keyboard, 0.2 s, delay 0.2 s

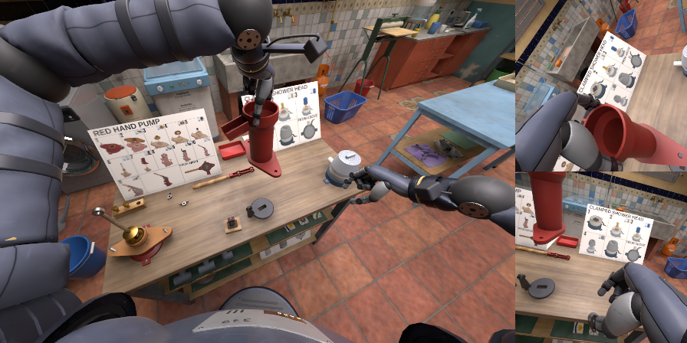R 260 405 262, -44 90 5, -16 -13 98, 17, tips 15 24 124, 15 70 125, 6 43 75, -10 40 66, -21 39 59. L 8 236 404, -8 100 2, -25 0 -97, 85, tips 16 3 125, 24 -98 126, 7 -97 125, -10 -43 56, -22 -42 51. Base. Head 5 50. Camera 646, 0 77 64, 100 0 0

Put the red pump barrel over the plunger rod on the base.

L> a17 r13 s5 q8 x15
